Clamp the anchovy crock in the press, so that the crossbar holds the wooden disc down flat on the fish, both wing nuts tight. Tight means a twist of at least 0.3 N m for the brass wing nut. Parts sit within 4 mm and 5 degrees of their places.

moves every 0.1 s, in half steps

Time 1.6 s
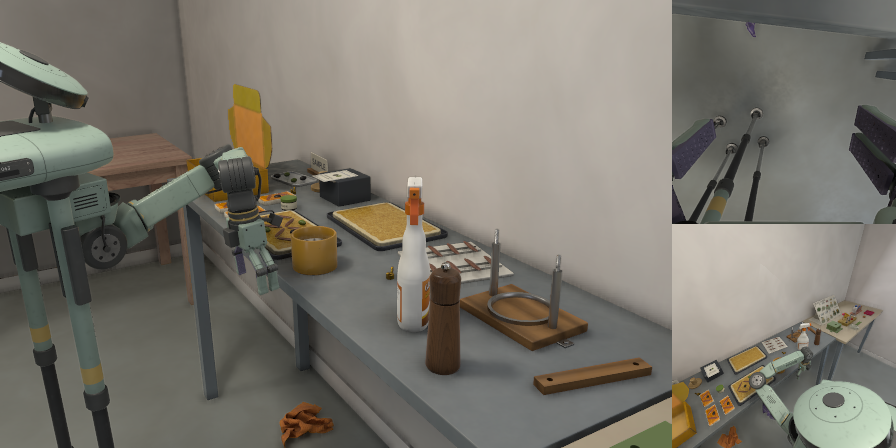C519 R451644569508600501555496417120e423600655

R500500500500500500460
R505494507500500500460
R515484519500502498460
R531466532499510494460
R546448540500518490460
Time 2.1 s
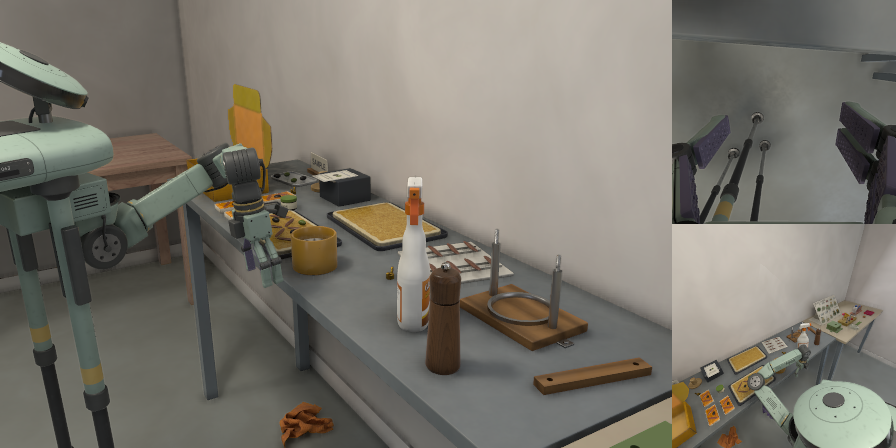C519 R455639574511599500551495414096e421599657

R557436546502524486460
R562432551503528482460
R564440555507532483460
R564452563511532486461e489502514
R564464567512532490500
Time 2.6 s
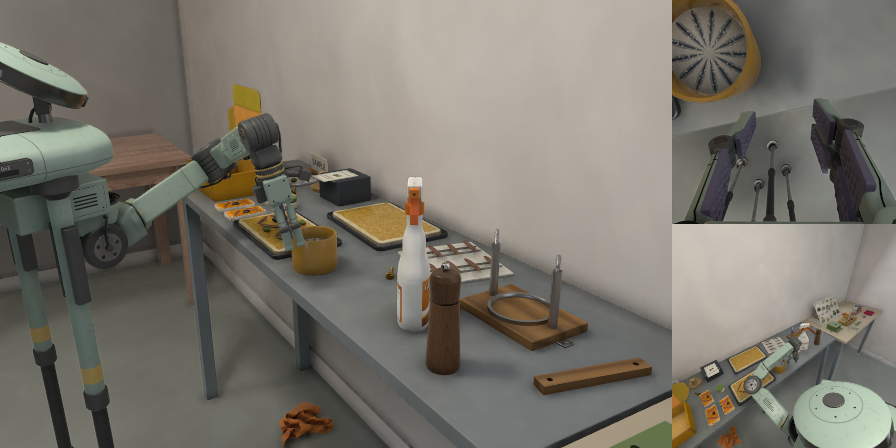C519 R472624589524597501525494403050e416598661

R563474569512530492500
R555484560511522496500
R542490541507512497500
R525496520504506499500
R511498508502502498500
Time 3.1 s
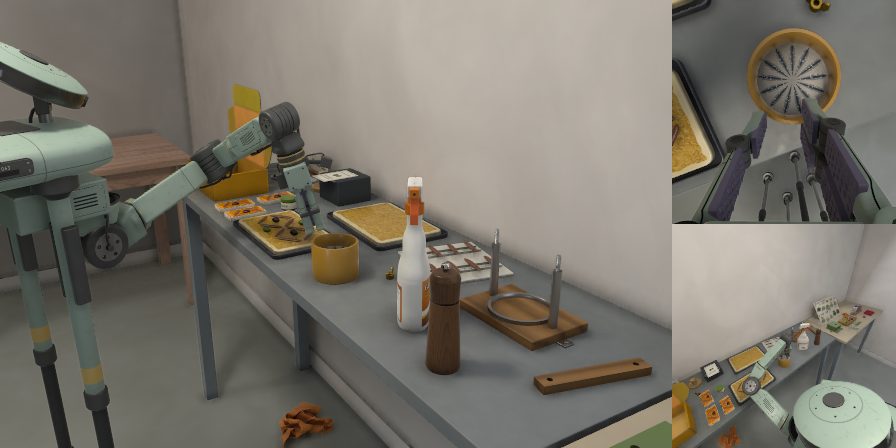C519 R483620600526596503511500401034e415598663

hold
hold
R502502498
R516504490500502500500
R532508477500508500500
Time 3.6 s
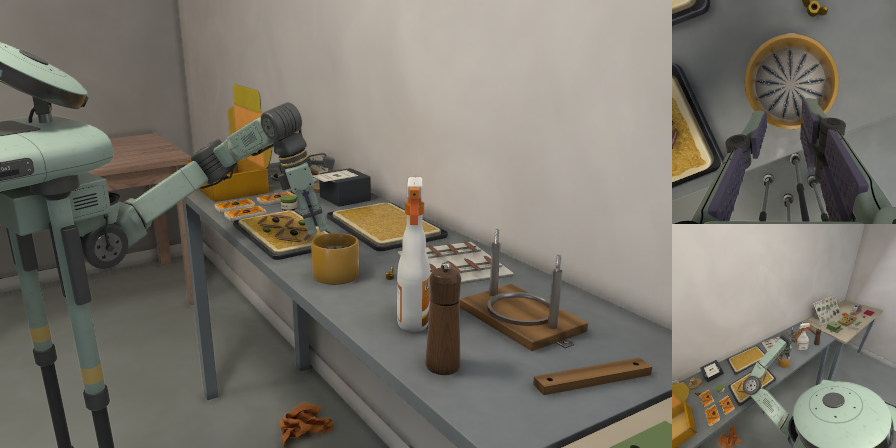C519 R485621599527596503510500400034e416598662

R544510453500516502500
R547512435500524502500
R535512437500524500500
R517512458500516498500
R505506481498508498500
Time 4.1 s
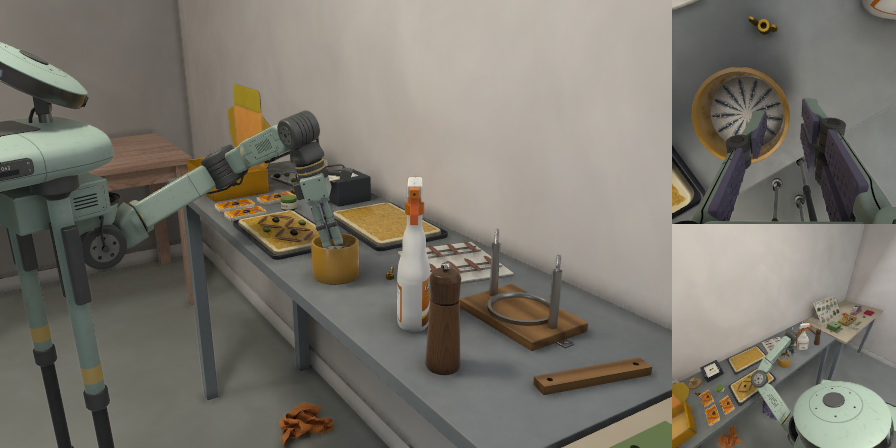C519 R493624586526597499493500400034e424599652

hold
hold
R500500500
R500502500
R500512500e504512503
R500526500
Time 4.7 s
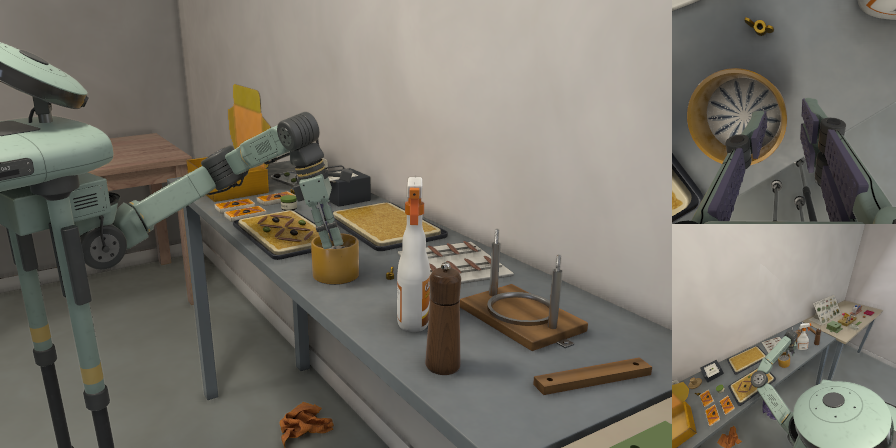C519 R494625586527596498493500400034e425601652

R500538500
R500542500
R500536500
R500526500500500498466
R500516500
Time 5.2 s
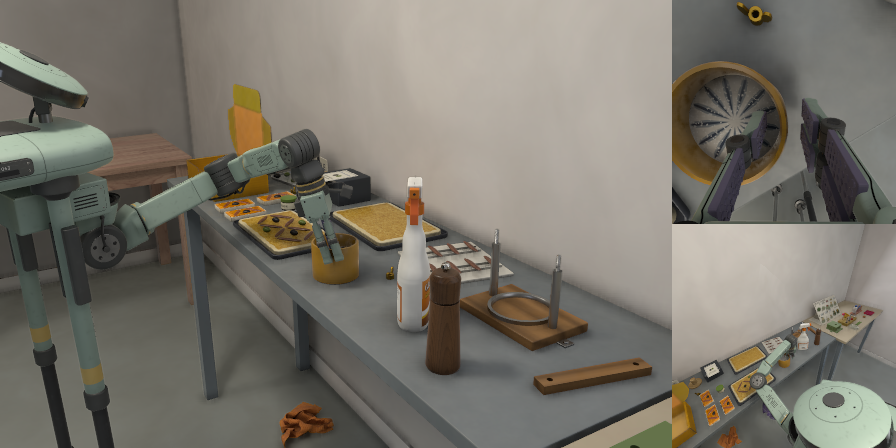C519 R494634586527596498493500400034e425605654

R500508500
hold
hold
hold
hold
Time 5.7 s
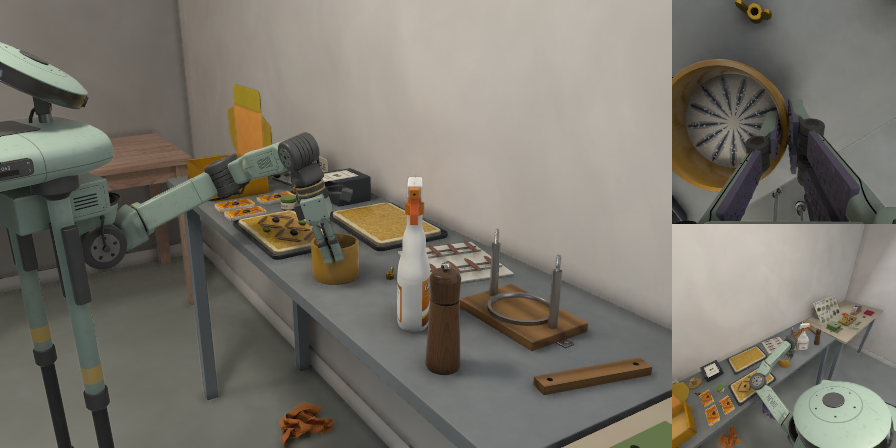C519 R494635586527596498493500400008e425606655

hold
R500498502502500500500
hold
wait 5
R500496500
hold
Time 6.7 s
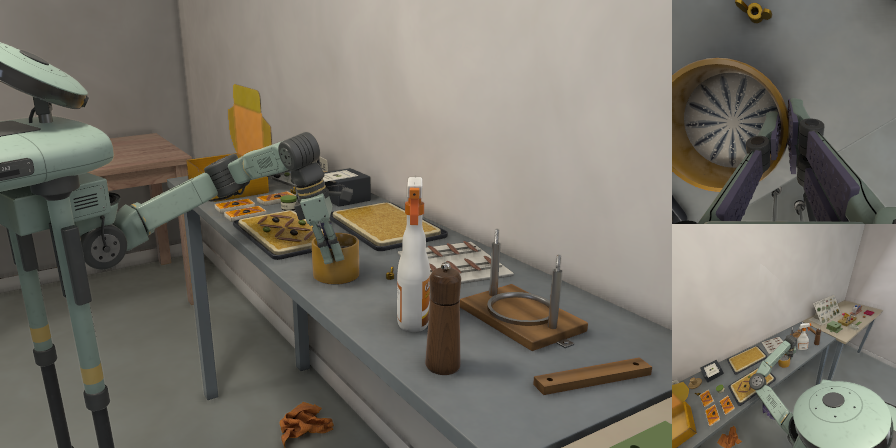C519 R494635586527596497493499400007e425606655

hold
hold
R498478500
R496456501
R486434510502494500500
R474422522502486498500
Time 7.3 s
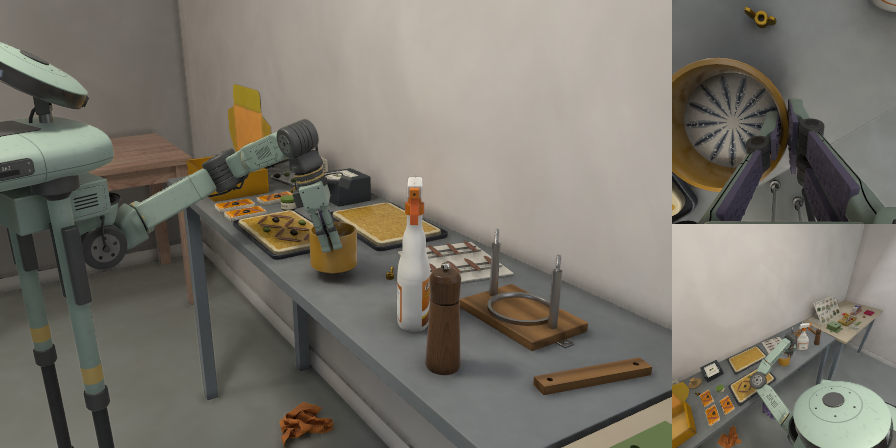C519 R492626587526596498496499400007e424602654

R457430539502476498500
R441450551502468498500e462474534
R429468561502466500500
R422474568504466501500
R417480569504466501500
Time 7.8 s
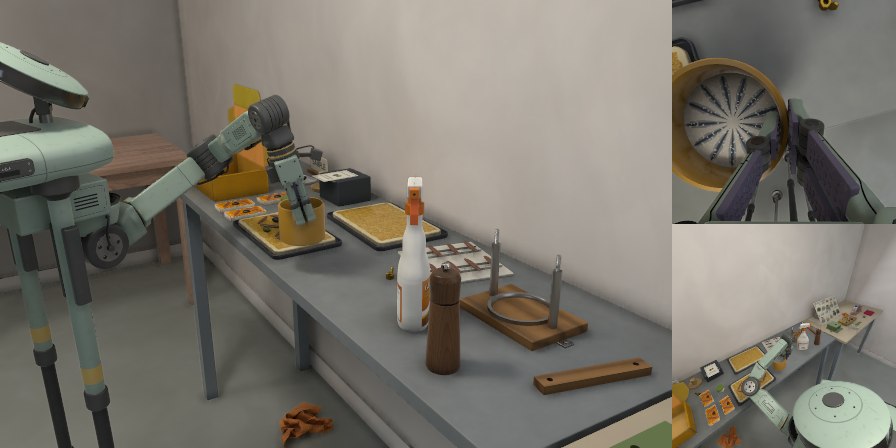C519 R475616602527596506524499403007e413595664

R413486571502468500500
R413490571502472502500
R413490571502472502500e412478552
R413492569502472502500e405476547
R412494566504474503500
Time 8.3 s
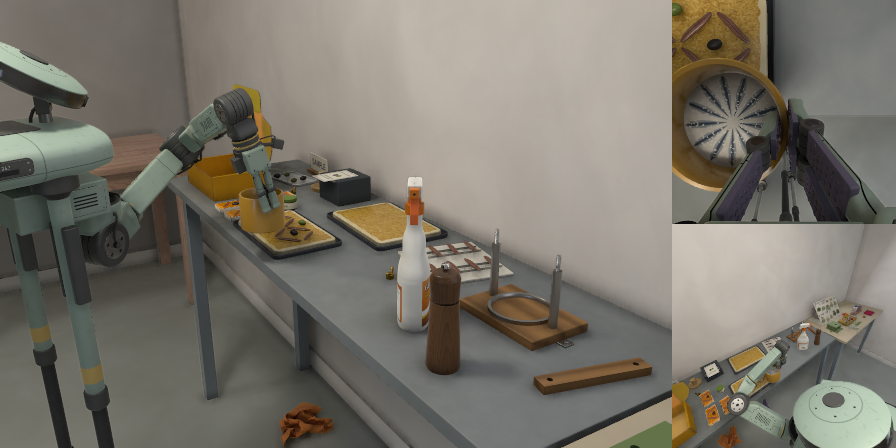C519 R453614620525596512549498413007e392592678

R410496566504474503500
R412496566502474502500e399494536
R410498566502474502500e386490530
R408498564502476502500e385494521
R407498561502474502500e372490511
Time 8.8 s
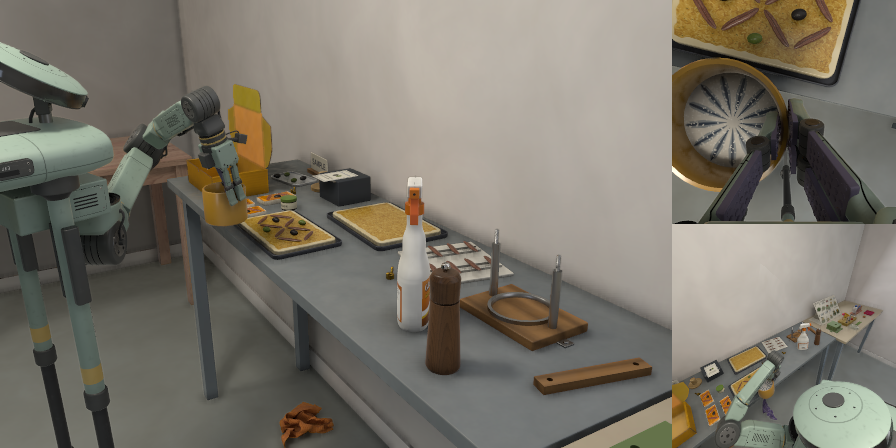C519 R429614637521596517567498426007e364591687

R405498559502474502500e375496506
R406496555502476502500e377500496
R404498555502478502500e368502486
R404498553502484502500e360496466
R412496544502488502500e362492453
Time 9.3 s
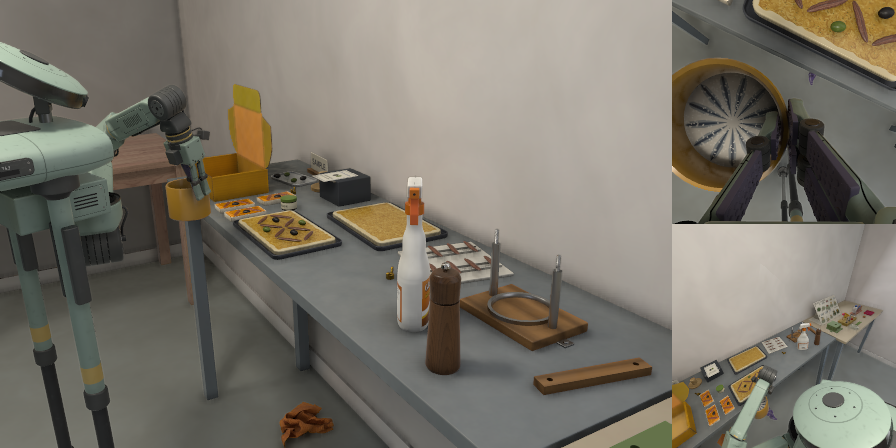C519 R405614651518596521580498440007e329592685

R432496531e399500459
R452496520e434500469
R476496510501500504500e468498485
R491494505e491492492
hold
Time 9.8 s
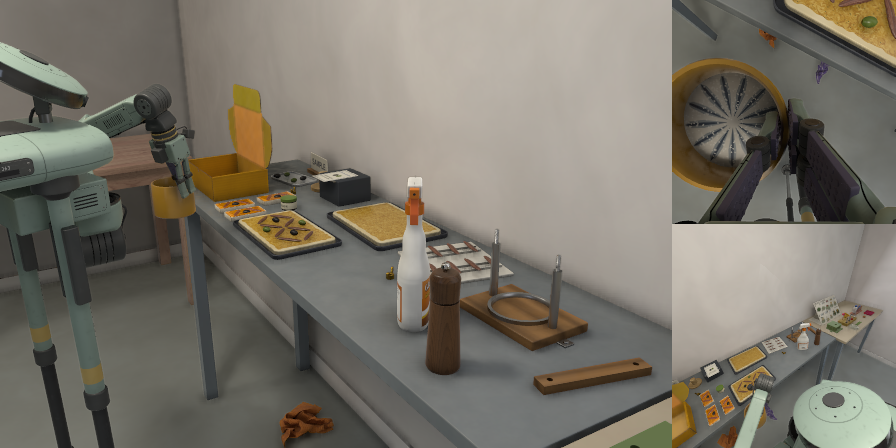C519 R396614655517596521581498442007e313593679

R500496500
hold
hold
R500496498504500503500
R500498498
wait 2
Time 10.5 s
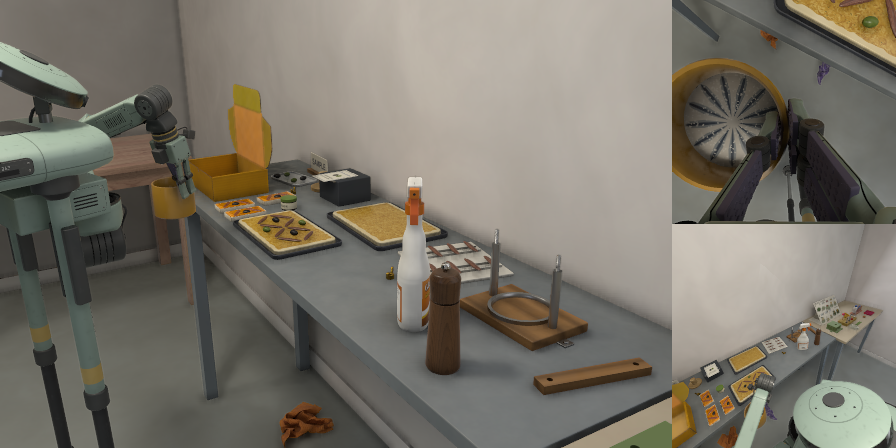C519 R397614655516596522581499442007e313593678

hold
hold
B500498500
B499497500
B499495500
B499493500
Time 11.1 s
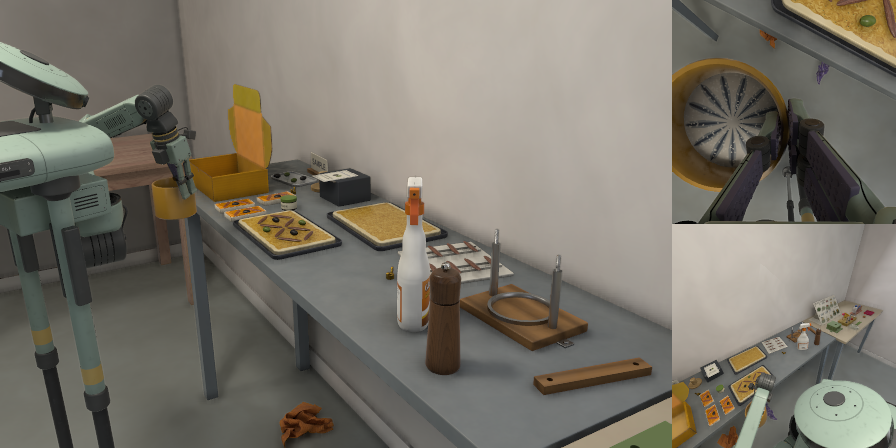C519 R397614653516596522581499442007e314593678

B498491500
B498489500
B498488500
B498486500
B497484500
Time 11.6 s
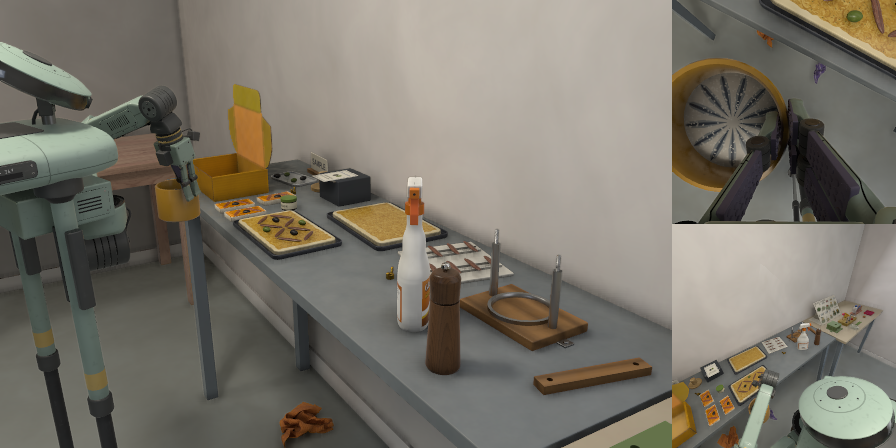C519 R401614648516596521581499442007e317593673

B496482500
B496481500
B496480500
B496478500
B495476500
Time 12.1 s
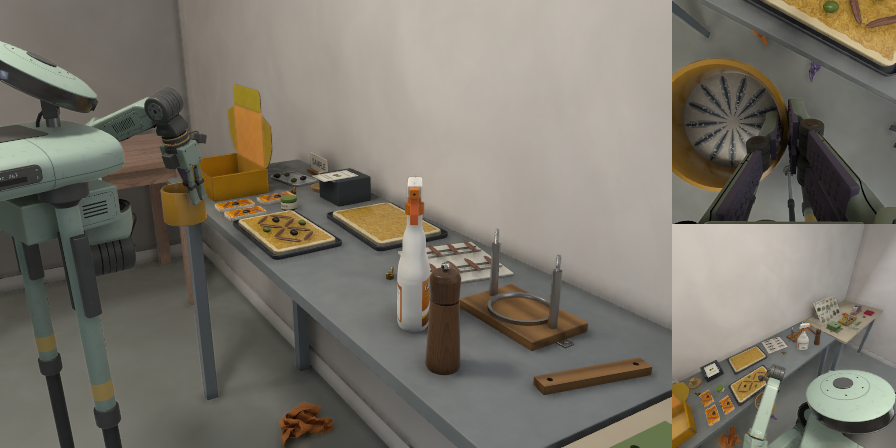C519 R408614639516596521581499442007e323593664

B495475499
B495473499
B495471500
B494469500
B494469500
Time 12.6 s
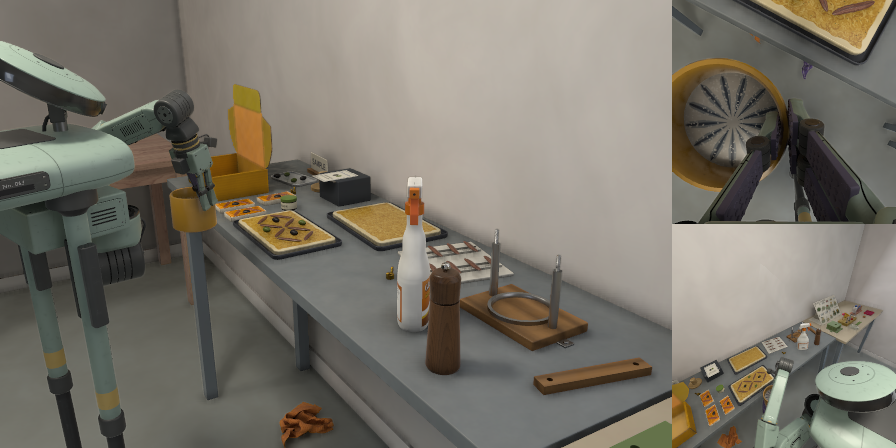C519 R416614627516596522581499442007e332593652

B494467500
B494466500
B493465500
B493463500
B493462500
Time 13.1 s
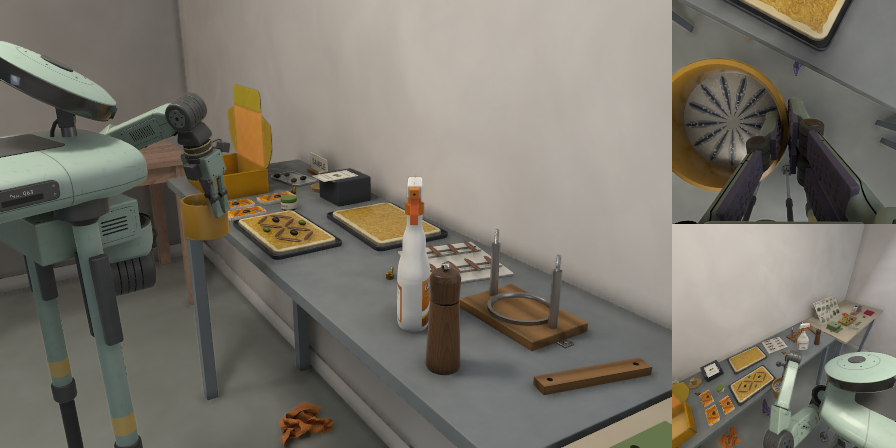C519 R427614611516596522581499442007e342593637

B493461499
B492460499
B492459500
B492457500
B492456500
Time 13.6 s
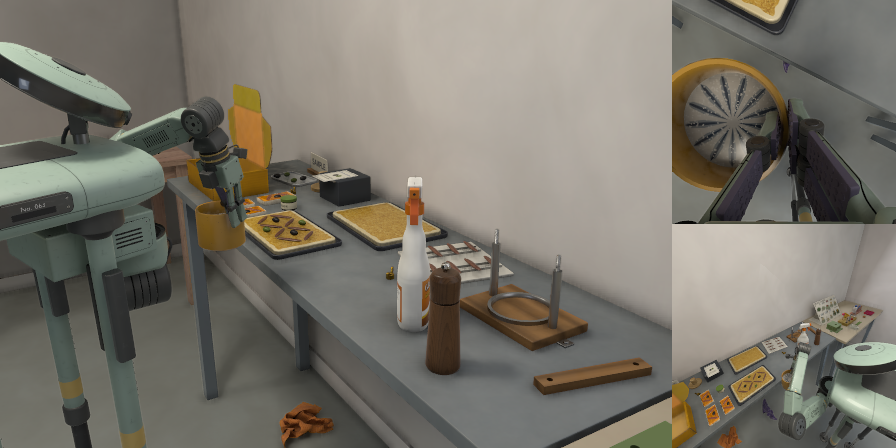C519 R440614594516596521581499441007e355593620

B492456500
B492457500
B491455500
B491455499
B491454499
